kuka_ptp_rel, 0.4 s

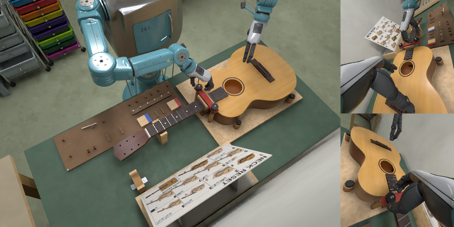R joints 99 20 -96 104 63 -58 50, 480 39 172, 0 0 -100, 73 68 0, 41, tips 15 19 125, 23 74 125, 6 74 125. L joints 80 76 -63 113 96 -65 -9, 461 303 229, 0 0 -100, -71 71 0, 96, tips 15 12 123, 21 -106 124, 4 -106 125. Torso joints 317. Base. Camera 919 -389 1089, -38 24 -89, 52 85 0

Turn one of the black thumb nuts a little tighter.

R: PTP_REL {A1 -2.78, A2 -4.64, A3 5.17, A4 -25.63, A5 25.71, A6 5.04, A7 -48.69}
R: GRIP(41.4)
L: PTP_REL {A1 0.00, A2 0.07, A3 0.02, A4 0.06, A5 0.03, A6 0.02, A7 0.00}
